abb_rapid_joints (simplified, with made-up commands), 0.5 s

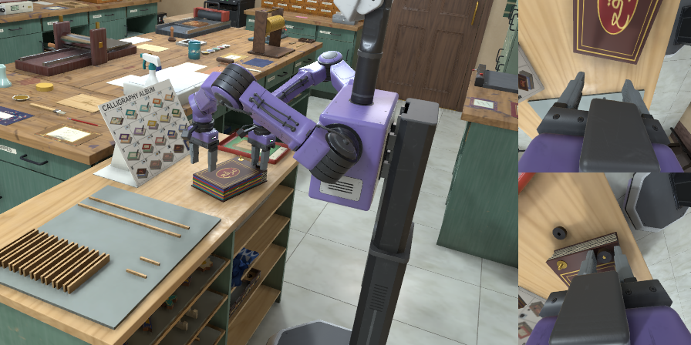R joints 113 58 52 127 -67 -81 -155, 394 -210 866, 0 0 -100, -89 45 0, 35. L joints 121 4 47 82 -26 -71 -37, 520 0 924, -2 -5 -100, -94 34 0, 71. Torso joints 729. Base. Camera -96 1331 1614, 27 -86 -44, -94 -34 8
T_ROB_R: MoveAbsJ [113.2,58.1,52.4,127.0,-67.2,-81.5,-155.3], v10, fine, tool0;
T_ROB_R: g_MoveTo 35.1;
T_ROB_L: MoveAbsJ [120.5,3.9,47.4,81.5,-26.0,-70.6,-37.3], v10, fine, tool0;
T_ROB_L: g_MoveTo 70.9;
Set_torso [728.7];
Set_base [0.0,0.0,0.0];

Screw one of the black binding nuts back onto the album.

T_ROB_R: MoveAbsJ [119.0,55.0,45.7,127.0,-67.0,-76.0,-89.9], v60, fine, tool0;
T_ROB_R: g_MoveTo 0.0;
T_ROB_L: MoveAbsJ [120.3,3.9,47.3,81.5,-26.1,-70.4,-37.4], v10, fine, tool0;
Set_torso [730.2];
